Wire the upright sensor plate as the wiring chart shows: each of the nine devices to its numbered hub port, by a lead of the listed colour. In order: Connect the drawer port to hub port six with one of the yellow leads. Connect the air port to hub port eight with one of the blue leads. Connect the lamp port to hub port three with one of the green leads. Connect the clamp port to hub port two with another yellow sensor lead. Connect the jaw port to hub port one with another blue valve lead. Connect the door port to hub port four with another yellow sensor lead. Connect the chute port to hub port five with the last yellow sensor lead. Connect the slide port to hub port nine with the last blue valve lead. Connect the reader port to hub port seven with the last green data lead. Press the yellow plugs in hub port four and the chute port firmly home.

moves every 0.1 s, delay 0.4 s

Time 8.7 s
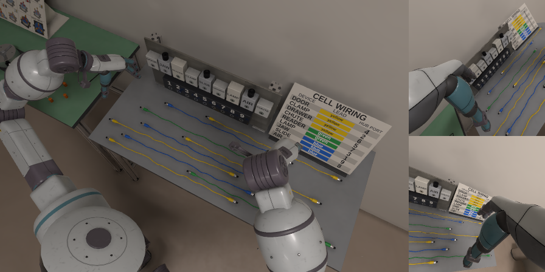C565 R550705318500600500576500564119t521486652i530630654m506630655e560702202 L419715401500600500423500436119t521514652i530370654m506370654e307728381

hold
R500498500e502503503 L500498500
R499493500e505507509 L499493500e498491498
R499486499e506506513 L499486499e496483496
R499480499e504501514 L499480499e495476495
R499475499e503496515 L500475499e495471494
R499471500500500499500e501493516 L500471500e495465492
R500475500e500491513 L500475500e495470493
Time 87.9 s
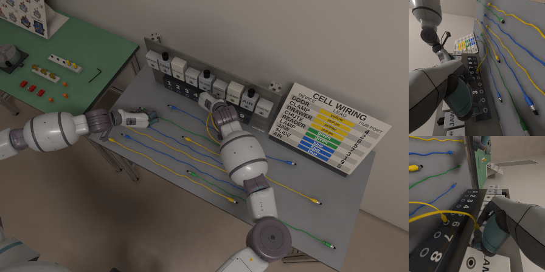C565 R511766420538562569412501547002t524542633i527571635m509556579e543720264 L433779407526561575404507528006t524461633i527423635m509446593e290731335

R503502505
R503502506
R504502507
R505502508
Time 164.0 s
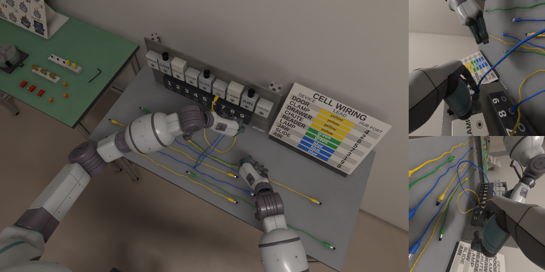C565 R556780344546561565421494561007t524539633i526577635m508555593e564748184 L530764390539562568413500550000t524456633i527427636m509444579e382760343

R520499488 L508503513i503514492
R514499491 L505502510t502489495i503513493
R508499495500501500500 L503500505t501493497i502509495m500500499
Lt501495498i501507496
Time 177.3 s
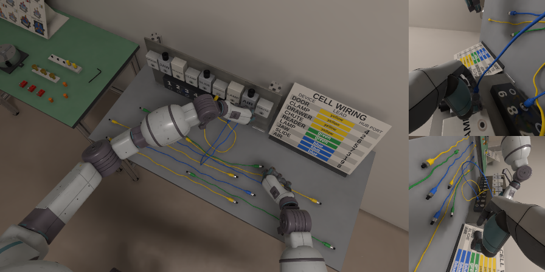C565 R575779332548561563424493565007t524539633i526577635m508555593e566738170 L542767405537562569412500547000t524457633i529428635m509444579e398753342

R493506509500509500500 L479484463500499500500i500499500
R492506509500509500500 L477488457500496500500t500503500i499496500m500501506
R493507509500509500500e496516511 L475492456500493500500i498496500m500502509
R495507509500509499500e495518512 L471498458500489500500m500502509
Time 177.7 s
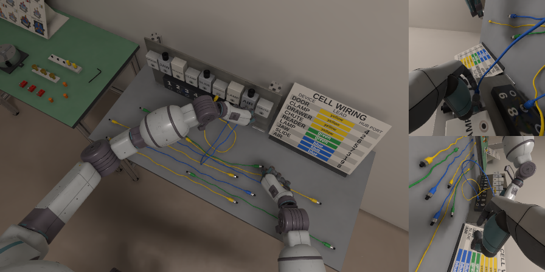C565 R575780333550561561426493567007t524539633i526577635m508555593e565739172 L541765401537562569412500547002t524458634i529427636m509444579e396754342

R495506509500510499500e494521513 L466500464500486500500m500500507
R494508509500510500500 L458506477500484500500i499500500m500500505
R494506509500509500500 L452509493500484499500
R494507509500509499500 L451513508500483499500m500500502
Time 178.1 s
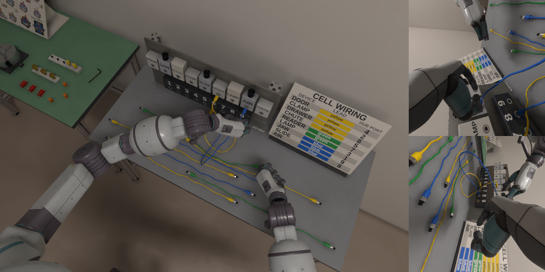C565 R572783337557562554435493576007t524539633i526577635m508555593e564746176 L531759384534561571410500543005t524460634i528424635m509445584e386760342

R494506509500510499500 L453515518500482500500
R495507508500510500500 L455516524500481500500
R495507508500509500500 L456516527501481500500
R495507508500509499500 L456516527501481500500
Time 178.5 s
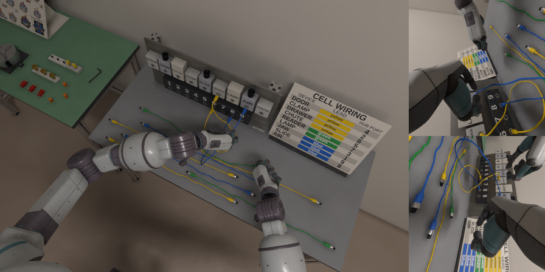C565 R570786340563562546446493584007t524539633i526577635m508555593e561754181 L514761374519561577403502523006t524461634i526423635m509446592e375770339

R495507508500509499500 L456516527501481500500
R495507508500510499500 L456516528500480500500e482508495
R495508507500510499500 L456516528500480500500
R494508508500509500500 L456515528501480500500
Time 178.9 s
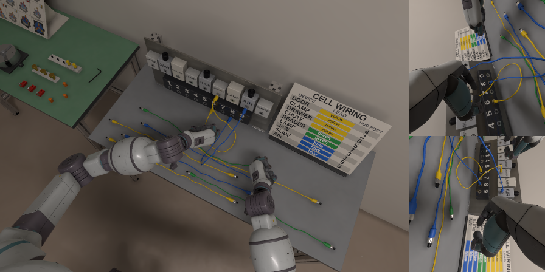C565 R568789344570562536459493591007t524539633i526577635m508555593e556766190 L492768384498561580400503495006t524461634i526423635m509446593e362778336

R495508508500509500500 L456516527501480500500
R495507508500509499500 L456515527501481500500
R495508507500509499500 L455516527501481500500e486504496
R495508507500509500500 L456516528501481500500e487502497
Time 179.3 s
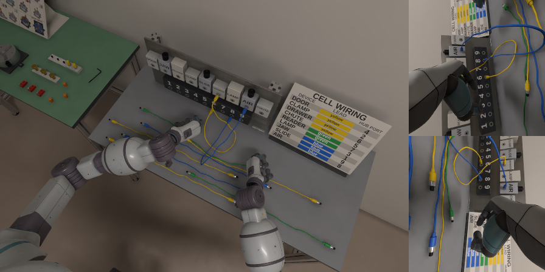C565 R566792346574561527472493596007t524539633i526577635m508555593e551773197 L472774395477561576405504468006t524461634i526423635m509446593e355781333

R495508508500510500500 L456517528500481500500e489502497
R494509508499510499500 L458519528500482500500e491503496
R494511508499509499500 L459522529501482500500e492504497
R495511508500509500500 L462525530501483499500
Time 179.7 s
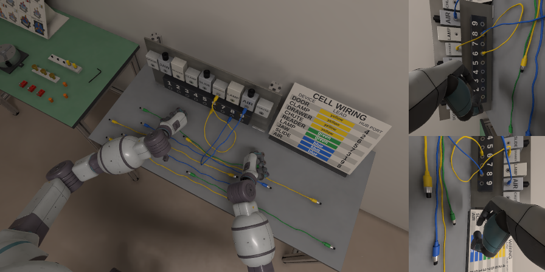C565 R565795349577562517484492598007t524539633i526577635m508555593e546780205 L453780406458561567418505444006t524461634i526423635m509446593e349783331

R495512508500509500500 L466528529500484500500
R495511507500507499500 L471529528500486500500
R495512506500504499500 L475530526501488500500
R497511504 L480528523501491500500
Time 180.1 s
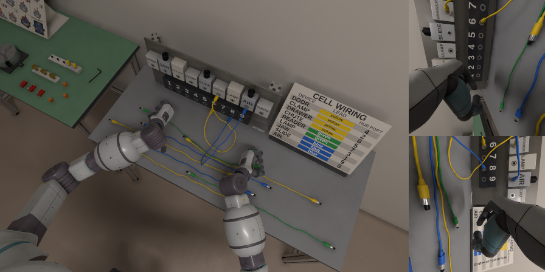C565 R563798352578562507496493600007t524539633i526577635m508555593e541784211 L437787416444561556432506427006t524461634i526423635m509446593e347784330

R497509503 L486523519501493500500
R498508502500500500500 L490518514
R499507502 L493514510e497498500
L496508505
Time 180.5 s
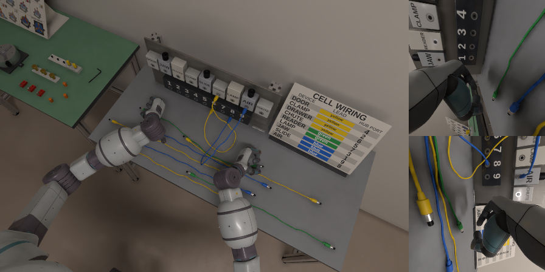C565 R561804354579561499506493600007t524539633i526577635m508555593e536788218 L424799427434562544449507414006t524461634i526423635m509446593e347786329

L498502502
hold
hold
R502509500 L498509501
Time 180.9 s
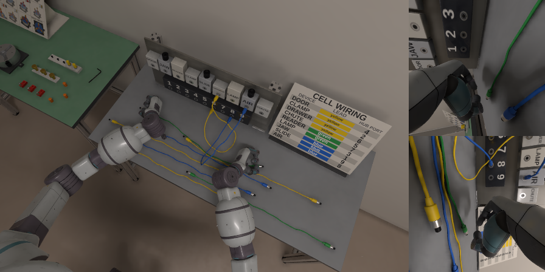C565 R560807355579561499507493600007t524539633i526577635m508555593e534789219 L419808433432561540455507411006t524461634i526423635m509446593e348786329

R504517500 L495517503
R505520500 L494519503
R505515500 L495513503
R503510499 L497511501
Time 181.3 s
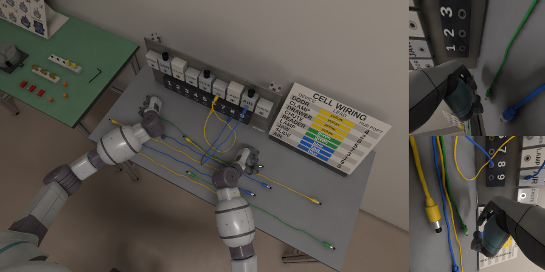C565 R560807355579561499507493600007t524539633i526577635m508555593e534789218 L419808433432561540454507411006t524461634i526423635m509446593e348786329

R501507500e501500500 L499510500
R501504505e500499505 L500509500
R501502511e498499510 L500508500
R501500513e497498513
